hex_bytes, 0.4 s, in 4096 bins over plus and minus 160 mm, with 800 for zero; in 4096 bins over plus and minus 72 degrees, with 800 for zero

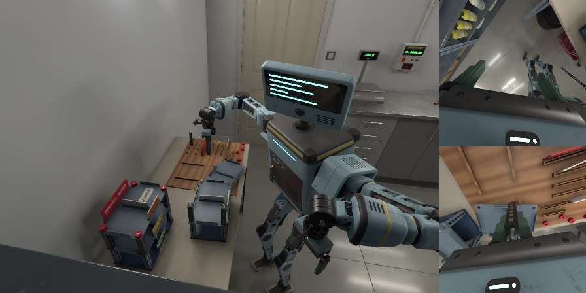R -74 815 1187, 0 100 0, 22 0 98, 21. L 276 714 410, 0 100 0, -37 0 93, 110. Base. Camera 1032, 0 58 82, 100 0 0

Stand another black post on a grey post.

5F63017517FC7F87C6FF2800800800800800800000800800800
